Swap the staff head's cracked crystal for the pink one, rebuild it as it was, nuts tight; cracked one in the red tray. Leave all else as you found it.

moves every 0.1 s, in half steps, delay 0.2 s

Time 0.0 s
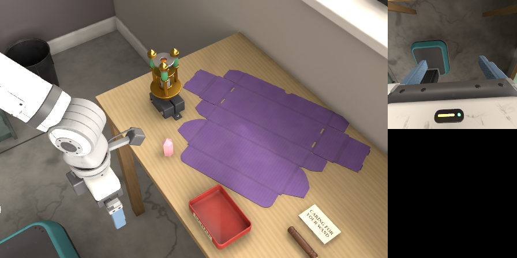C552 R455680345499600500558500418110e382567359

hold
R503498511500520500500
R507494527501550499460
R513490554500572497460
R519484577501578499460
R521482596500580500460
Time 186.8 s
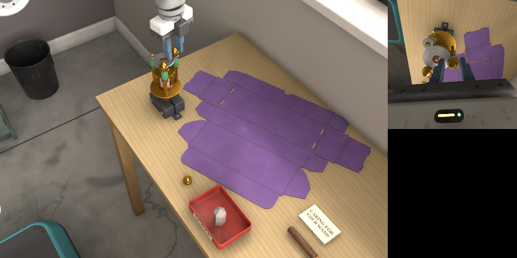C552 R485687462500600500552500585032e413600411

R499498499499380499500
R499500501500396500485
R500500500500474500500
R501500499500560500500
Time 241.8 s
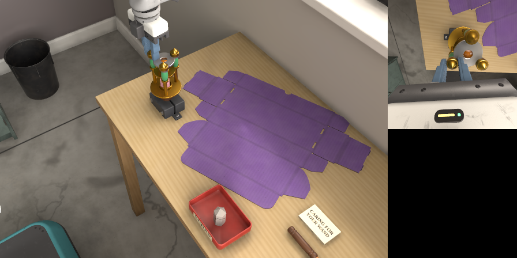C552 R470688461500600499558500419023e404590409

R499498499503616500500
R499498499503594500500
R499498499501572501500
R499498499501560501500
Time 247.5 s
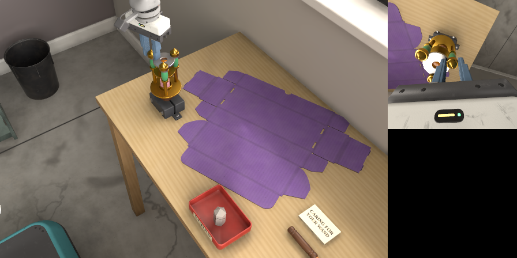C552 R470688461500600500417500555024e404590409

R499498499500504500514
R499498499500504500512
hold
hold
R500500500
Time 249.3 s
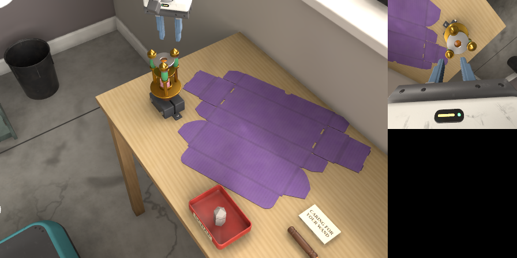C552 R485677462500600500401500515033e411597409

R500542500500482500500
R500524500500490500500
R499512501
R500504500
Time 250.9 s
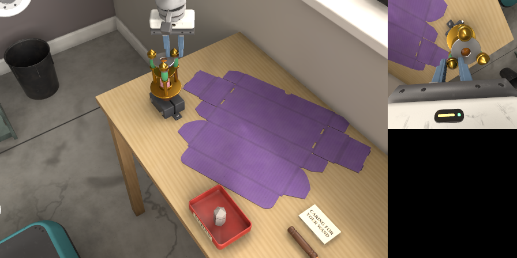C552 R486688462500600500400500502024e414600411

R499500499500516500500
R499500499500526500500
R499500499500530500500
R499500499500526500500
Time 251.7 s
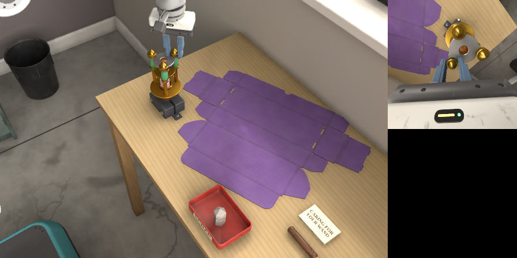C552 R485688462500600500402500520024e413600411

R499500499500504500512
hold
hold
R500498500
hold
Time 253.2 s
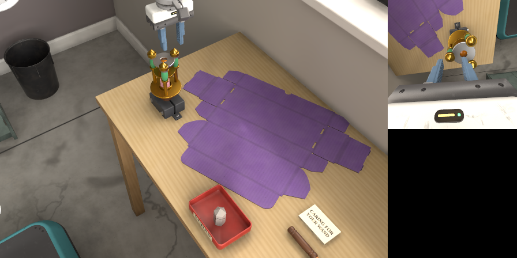C552 R482677460500600500424500435047e408592407

R422450445500396500500
R420454444497396500500
R426464447497394500500
R437474455497398500500
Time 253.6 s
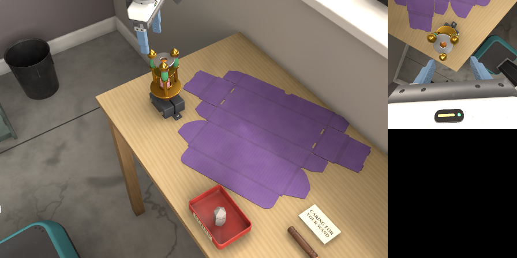C552 R470668451501600501479501402079e397581399

R455492468499416501500
R475506483499440501500
R490508493499468501500
hold
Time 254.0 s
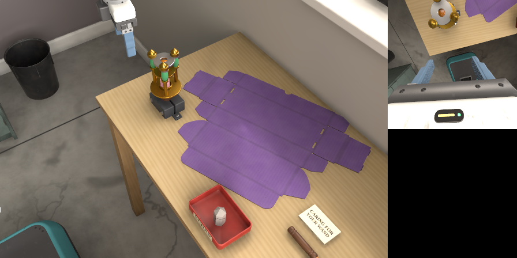C552 R457662442501600500546500411080e385572391

hold
hold
hold
hold
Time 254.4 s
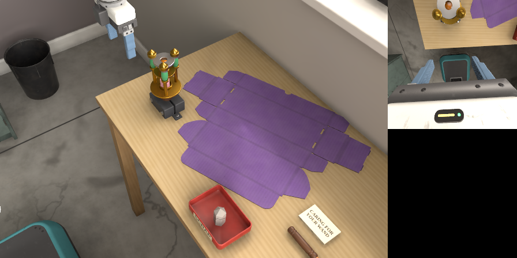C552 R455663441500600500558500419080e385571391

R500502500
hold
hold
hold
hold
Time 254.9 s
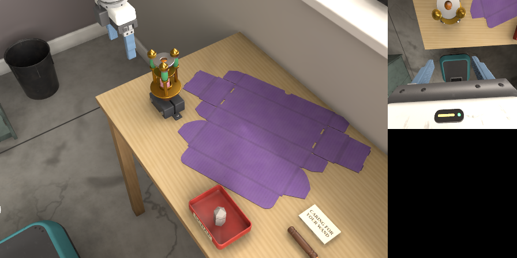C552 R455664441500600500558500418080e385571391

hold
hold
hold
hold
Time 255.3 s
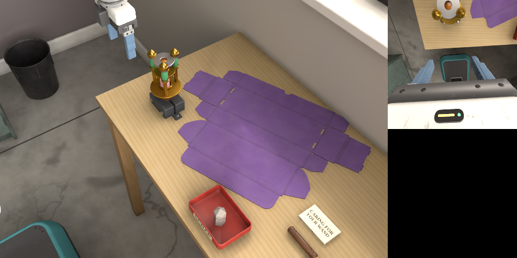C552 R455664441500600500558500418080e385571391

hold
hold
hold
hold
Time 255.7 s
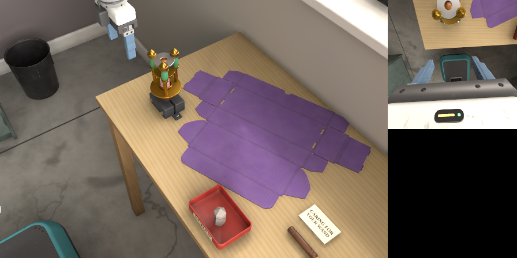C552 R455664441500600500558500418080e385571391

done
